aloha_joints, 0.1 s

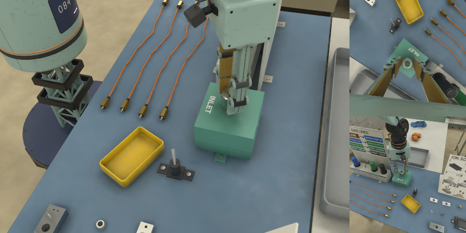R joints 24 42 108 0 30 -54, 706 -306 120, 0 0 -100, -49 87 0, 47. Torso joints 165. Camera 785 -800 646, -25 59 -76, 95 30 -7
[0.424, 0.737, 1.883, -0.004, 0.525, -0.935, 0.27, 0.165]

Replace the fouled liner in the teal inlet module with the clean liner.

[0.424, 0.737, 1.883, -0.003, 0.525, -0.935, 0.04, 0.165]
